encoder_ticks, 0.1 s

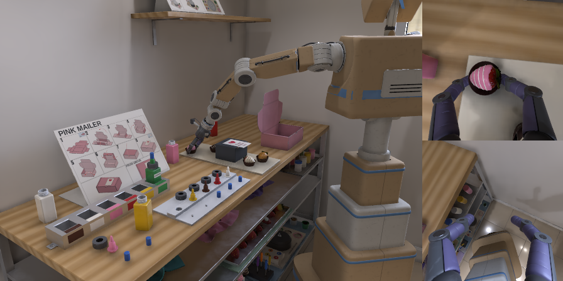R joints 101 15 -120 120 -71 -33 -55, 411 -175 155, 50 -3 -87, -30 -94 -14, 67, tips 0 -42 146, 0 41 147. L joints 67 71 -121 56 -21 -5 -125, 337 761 27, 29 43 -86, 83 -56 0, 45, tips 0 18 146, 0 -43 147. Torso joints 574. Base. Camera -1223 875 578, 94 -12 -31, -14 -99 -1
3195,2220,687,3418,1242,1669,1418,67,0,-42,146,0,41,147,2816,2856,669,2682,1811,1987,627,45,0,18,146,0,-43,147,574,0,0,2048

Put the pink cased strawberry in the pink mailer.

3195,2220,687,3419,1241,1668,1419,67,0,-43,145,0,42,147,2914,2934,685,2787,1734,1937,576,30,0,15,145,0,-36,147,574,0,0,2048
